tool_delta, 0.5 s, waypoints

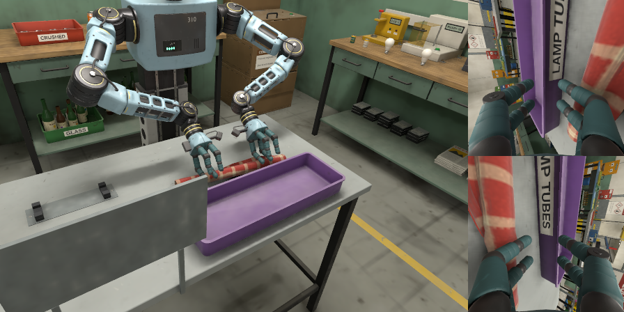R -28 610 797, 47 53 -71, 29 -85 -44, 39, tips 19 -29 131, 19 26 131, -19 26 131, -19 -29 131. L 158 600 894, 47 51 -72, -28 86 43, 35, tips 19 26 131, 19 -26 131, -19 -26 131, -19 26 131. Base. Camera 673, 4 56 83, 100 -6 0

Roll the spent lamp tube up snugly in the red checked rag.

R500499509499499500499t500500500i500500499m500500500r500503500 L500498500500500500501t500500500i500499500m500500500r500501500 B500500500
